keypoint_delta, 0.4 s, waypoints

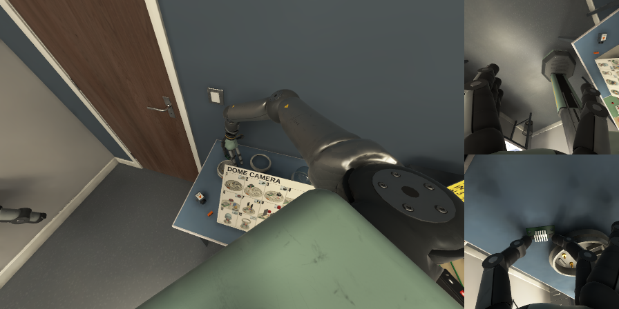R -24 736 579, -11 99 -9, 62 0 -79, 32, tips 0 -26 145, 23 102 129, 0 24 147, -23 102 129. L -425 290 47, 0 100 0, 86 0 52, 126, tips 0 76 145, 23 -74 147, 0 -74 147, -23 -74 147. Base. Camera 757, 0 78 62, 100 0 0

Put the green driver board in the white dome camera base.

R501500501510500488491500512t500508500i500500500m500491500r500500500 L500500500500500500500500500 B500500500
